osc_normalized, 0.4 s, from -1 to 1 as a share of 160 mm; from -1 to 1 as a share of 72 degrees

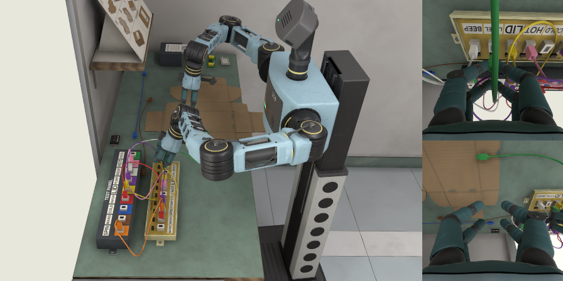R 378 -232 184, 15 -1 -99, 11 99 0, 28, tips 19 -22 131, 19 22 131, -19 22 131, -19 -22 131. L 492 -18 89, 41 -4 -91, 10 100 0, 5, tips 18 10 130, 19 -11 130, -19 -5 128, -19 4 128. Base. Camera 503 1174 1173, -12 -76 -64, -99 13 4

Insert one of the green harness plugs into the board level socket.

[-0.002, -0.002, -0.002, 0.000, 0.000, 0.000, 0.50, 0.000, 0.000, 0.000, 0.000, 0.000, 0.000, 0.000, 0.000, 0.000, 0.000, 0.000, 0.000, -0.001, 0.001, -0.083, -0.003, 0.004, 0.000, 1.00, 0.000, 0.000, 0.000, 0.000, 0.000, 0.000, 0.000, 0.000, 0.000, 0.000, 0.000, 0.000, 0.000, 0.000, 0.000]
